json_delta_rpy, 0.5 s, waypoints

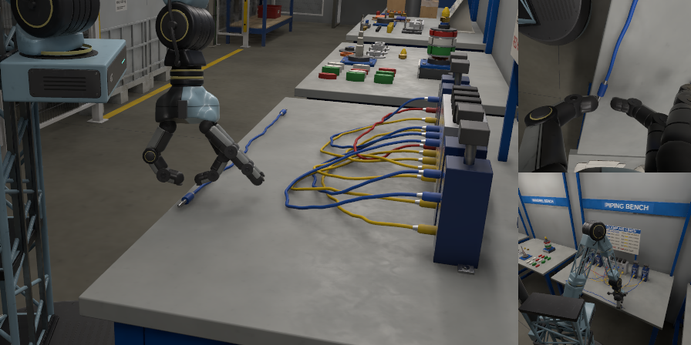R 343 -308 878, 3 -20 -98, 99 -12 6, 18, tips 0 -22 157, 30 123 158, 0 19 160, -30 125 157. Base. Camera 368 -1426 1293, 9 94 -33, 100 -8 4

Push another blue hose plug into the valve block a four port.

{"arm": {"position": {"x": -0.6, "y": 2.0, "z": -4.2}, "rotation": {"roll": 0.0, "pitch": 0.0, "yaw": 0.2}, "thumb": {"thumb_x": 0.0, "thumb_y": 0.7, "thumb_z": -0.1}, "index": {"index_x": 0.0, "index_y": 1.7, "index_z": -1.5}, "middle": {"middle_x": 0.0, "middle_y": 0.2, "middle_z": 0.1}, "ring": {"ring_x": 0.0, "ring_y": 0.1, "ring_z": -0.1}}, "base": {"forward": 0.1, "left": 0.0, "turn_left": 0.0}}
